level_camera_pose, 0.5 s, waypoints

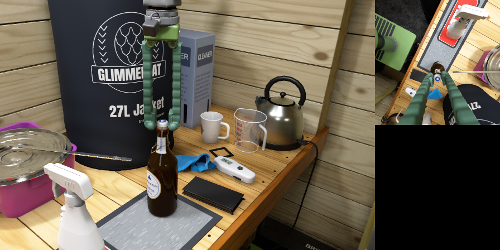R -48 321 690, 0 100 0, -100 0 4, 28. Camera 584, 1 43 90, 100 -3 0
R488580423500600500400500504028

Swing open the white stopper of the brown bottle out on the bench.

R488580423500600500400500505014
